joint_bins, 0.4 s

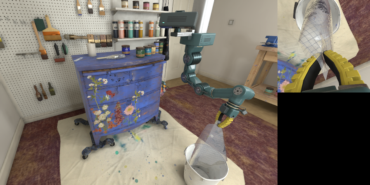R joints -87 0 60 55 -21 -116 -82, 156 404 576, 32 -6 -94, 35 94 6, 0. Torso joints 9. Base. Camera 880 661 1119, -45 -76 -47, -86 51 1

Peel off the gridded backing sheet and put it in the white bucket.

130 105 182 83 129 128 137 4 128 128 128 128
